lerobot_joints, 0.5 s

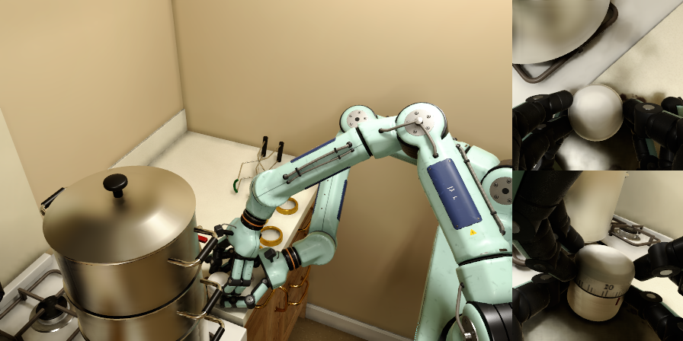R joints 11 77 33 112 -5 -62 44, 658 170 27, 70 68 -20, 71 -67 19, 79, tips 0 -40 177, 15 86 178, -15 38 181. L joints -61 75 -72 101 29 38 118, 663 170 59, 32 38 -87, 77 -64 0, 52, tips 0 38 176, 15 -36 177, -15 -38 178. Torso joints 573. Camera 253 833 951, 34 -74 -58, -91 -42 -1
{"right_j1.pos": 11.4, "right_j2.pos": 77.1, "right_j3.pos": 32.7, "right_j4.pos": 112.0, "right_j5.pos": -4.8, "right_j6.pos": -62.1, "right_j7.pos": 44.0, "right_grip.pos": 52, "right_thumb_x.pos": 0.0, "right_thumb_y.pos": -40.0, "right_thumb_z.pos": 177.4, "right_index_x.pos": 15.2, "right_index_y.pos": 85.6, "right_index_z.pos": 177.6, "right_middle_x.pos": -15.2, "right_middle_y.pos": 37.9, "right_middle_z.pos": 180.7, "left_j1.pos": -61.3, "left_j2.pos": 75.5, "left_j3.pos": -71.8, "left_j4.pos": 101.4, "left_j5.pos": 28.9, "left_j6.pos": 38.4, "left_j7.pos": 118.1, "left_grip.pos": 34, "left_thumb_x.pos": 0.0, "left_thumb_y.pos": 37.9, "left_thumb_z.pos": 176.0, "left_index_x.pos": 15.2, "left_index_y.pos": -35.6, "left_index_z.pos": 177.2, "left_middle_x.pos": -15.2, "left_middle_y.pos": -38.0, "left_middle_z.pos": 177.6, "t1.pos": 572.6}

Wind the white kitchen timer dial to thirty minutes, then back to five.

{"right_j1.pos": 11.4, "right_j2.pos": 77.1, "right_j3.pos": 32.8, "right_j4.pos": 112.0, "right_j5.pos": -4.8, "right_j6.pos": -62.1, "right_j7.pos": 44.0, "right_grip.pos": 42, "right_thumb_x.pos": 0.0, "right_thumb_y.pos": -32.3, "right_thumb_z.pos": 175.2, "right_index_x.pos": 15.2, "right_index_y.pos": 85.5, "right_index_z.pos": 177.7, "right_middle_x.pos": -15.2, "right_middle_y.pos": 27.0, "right_middle_z.pos": 178.9, "left_j1.pos": -59.3, "left_j2.pos": 85.4, "left_j3.pos": -79.6, "left_j4.pos": 89.8, "left_j5.pos": 23.1, "left_j6.pos": 60.7, "left_j7.pos": 134.4, "left_grip.pos": 24, "left_thumb_x.pos": 0.0, "left_thumb_y.pos": 17.5, "left_thumb_z.pos": 170.8, "left_index_x.pos": 15.2, "left_index_y.pos": -22.7, "left_index_z.pos": 174.2, "left_middle_x.pos": -15.2, "left_middle_y.pos": -20.4, "left_middle_z.pos": 173.6, "t1.pos": 572.7}
